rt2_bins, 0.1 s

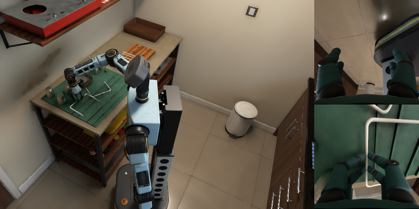R 489 -359 889, -12 7 -99, -84 52 14, 0, tips 19 -7 131, 19 9 131, -19 8 131, -19 -8 131. L -63 328 450, -31 -5 -95, 70 -68 -19, 112, tips 19 66 131, 19 -66 131, -19 -66 131, -19 66 131. Base. Camera 97 857 2128, -10 -69 -72, -99 5 10

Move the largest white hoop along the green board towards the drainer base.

0 128 128 129 128 128 128 254 128 128 128 128 128 128 128 128 128 128 128 128 128 128 128 128 128 128 0 128 128 128 128 128 128 128 128 128 128 128 128 128 128 128
